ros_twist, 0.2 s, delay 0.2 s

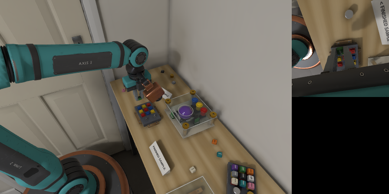R 483 29 66, 0 1 -100, 99 -14 0, 16. Camera 212 -483 632, 36 61 -70, 82 -57 -7

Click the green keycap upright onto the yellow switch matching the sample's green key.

twist: {linear: {x: -0.001, y: 0.000, z: -0.013}, angular: {x: 0.00, y: 0.00, z: 0.00}}
gripper: {position: 0.000}
